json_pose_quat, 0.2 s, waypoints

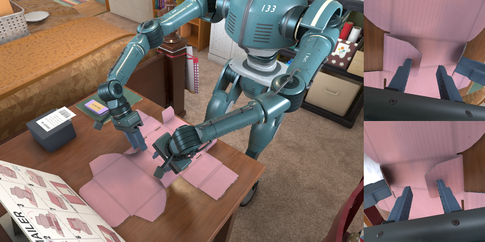R 620 -61 49, -2 49 -87, 0 -87 -49, 44. L 619 46 52, -1 -50 -87, 0 -87 50, 44. Base. Camera 969 447 724, -54 -49 -68, -67 74 0
{"right": {"position": [0.620, -0.061, 0.049], "rotation": [0.252, -0.968, -0.001, 0.009], "gripper": 0.044}, "left": {"position": [0.619, 0.046, 0.052], "rotation": [0.258, 0.966, 0.001, -0.004], "gripper": 0.044}, "base": [0.000, 0.000, 0.000]}

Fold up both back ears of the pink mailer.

{"right": {"position": [0.620, -0.053, 0.033]}, "left": {"position": [0.619, 0.040, 0.036], "rotation": [0.258, 0.966, 0.001, -0.003]}}
